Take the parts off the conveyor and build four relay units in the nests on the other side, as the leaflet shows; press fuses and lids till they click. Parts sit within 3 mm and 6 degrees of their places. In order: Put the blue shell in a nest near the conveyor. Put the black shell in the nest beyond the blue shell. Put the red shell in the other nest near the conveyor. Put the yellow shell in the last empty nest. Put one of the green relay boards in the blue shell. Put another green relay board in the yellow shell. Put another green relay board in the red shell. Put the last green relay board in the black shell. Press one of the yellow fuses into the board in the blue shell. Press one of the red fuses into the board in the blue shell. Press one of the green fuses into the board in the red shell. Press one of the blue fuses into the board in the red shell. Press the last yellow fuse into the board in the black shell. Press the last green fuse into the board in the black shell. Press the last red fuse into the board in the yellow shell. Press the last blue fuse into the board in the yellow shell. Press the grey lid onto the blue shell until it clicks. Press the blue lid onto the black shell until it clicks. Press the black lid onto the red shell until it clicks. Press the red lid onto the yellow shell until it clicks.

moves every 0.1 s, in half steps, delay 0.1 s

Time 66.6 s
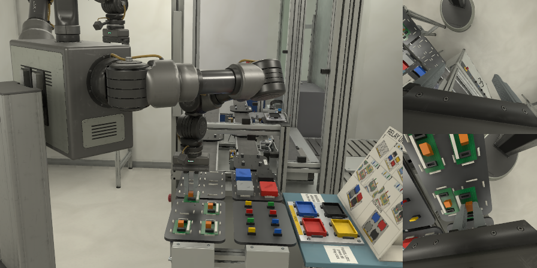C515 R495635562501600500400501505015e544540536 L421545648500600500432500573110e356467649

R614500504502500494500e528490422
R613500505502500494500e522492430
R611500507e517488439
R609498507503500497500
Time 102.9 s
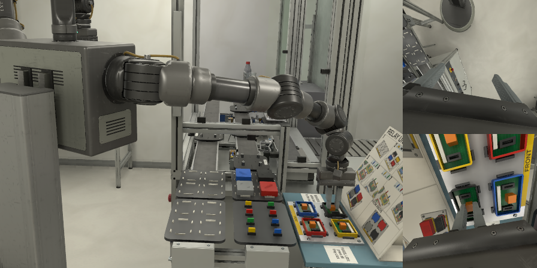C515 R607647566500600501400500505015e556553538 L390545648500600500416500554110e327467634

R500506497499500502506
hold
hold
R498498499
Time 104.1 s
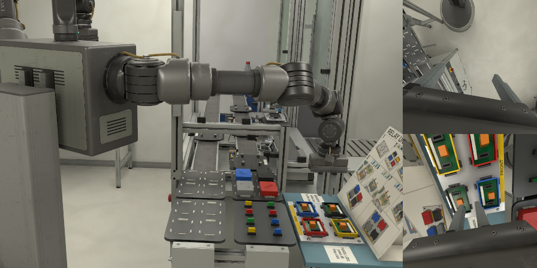C515 R597635565500600500400500505024e560541523 L390545649500600500416500554110e327467634

R389500499
R391502500499500502503
R391502500
R391502500500500503505
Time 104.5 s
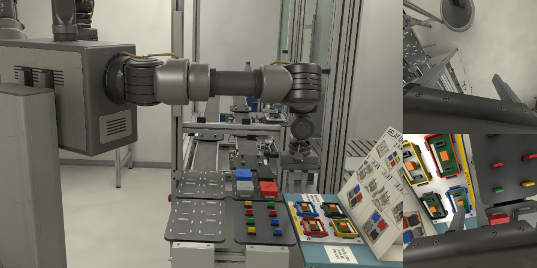C515 R574634565501600500400501505024e561540511 L390545648500600500416500554110e327467634

R393502497
R399502497
R410504498
R422508500
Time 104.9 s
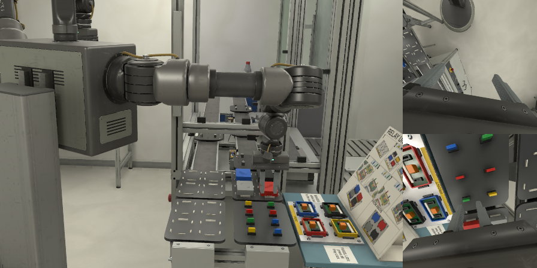C515 R552634564501600500400501505029e561541510 L390545648500600500416500554110e327467634

R443518500e500506518
R466524500
R484522500
R496516499
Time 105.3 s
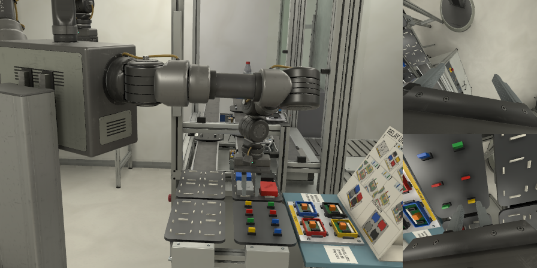C515 R539637564500600500400500505029e561543514 L390545649500600500416500554110e327468634

R500510500
hold
hold
hold
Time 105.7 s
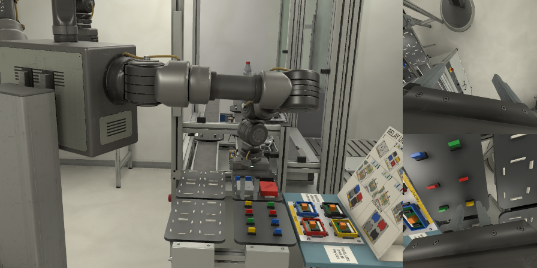C515 R539640564500600500400500505029e561545514 L390545648500600500416500554110e327468634

R498510499
R498520499
R501524498
R501520498
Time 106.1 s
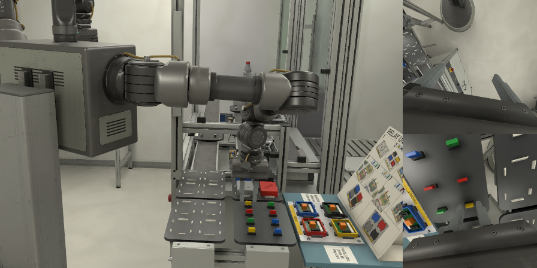C515 R539642564500600500400500505029e560546515 L390545648500600500416500554110e327468634

R500512500
hold
hold
R498500499500500500471
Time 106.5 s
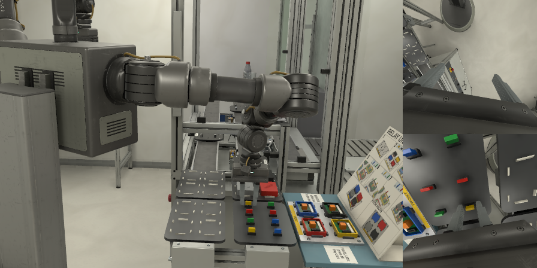C515 R539645564500600500400500505029e560547515 L390545648500600500416500554110e327468634

hold
hold
hold
hold
hold
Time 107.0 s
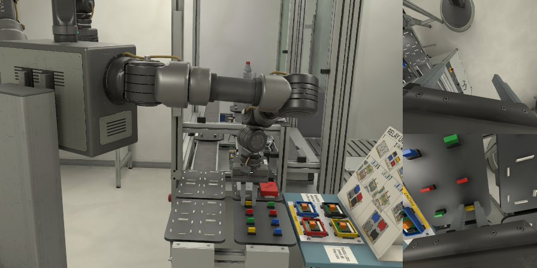C515 R539645564500600500400500505019e560547515 L390545648500600500416500554110e327468634

hold
hold
R500498500
R500488500
R503476500
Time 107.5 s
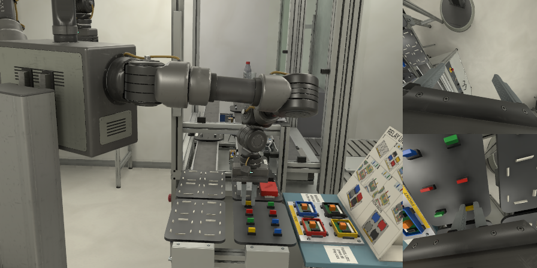C515 R539644564500600500400500505018e560547515 L390545648500600500416500554110e327468634

R516458500
R535446498
R568460494
R594484490e500480472
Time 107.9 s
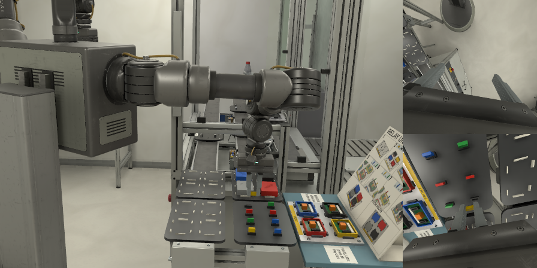C515 R544635564500600500400500505018e561543512 L390545649500600500416500554110e327468634

R607498490
R609500491
R607500490
R599500491
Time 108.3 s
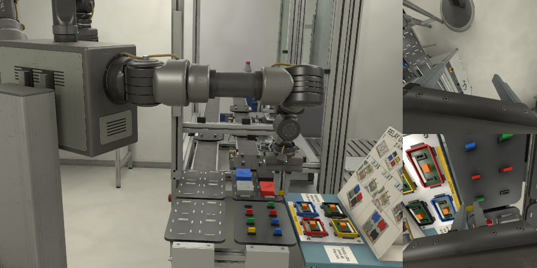C515 R567634562499600500400499505018e561541507 L390545648500600500416500554110e327467634

R586508491
R568518494
R544530497
R524536499
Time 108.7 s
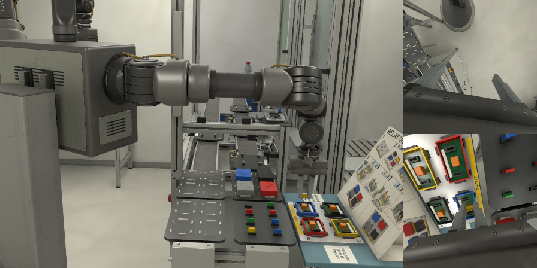C515 R584637560499600500400499505018e561542510 L390545648500600500416500554110e327467634

R508530499
R500518500
R497508500
R497502500
